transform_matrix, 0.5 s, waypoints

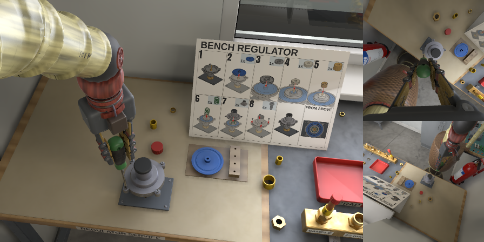R 397 -16 269, 0 0 -100, 60 -80 0, 30. Camera -37 -179 950, 61 4 -79, 7 -100 1
matrix: 0.798 0.602 0.004 0.397 0.602 -0.798 0.002 -0.016 0.004 0.001 -1.000 0.269; gripper: 0.030

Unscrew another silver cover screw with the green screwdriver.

matrix: 0.801 0.599 0.003 0.404 0.599 -0.801 0.001 -0.012 0.003 0.001 -1.000 0.263; gripper: 0.021
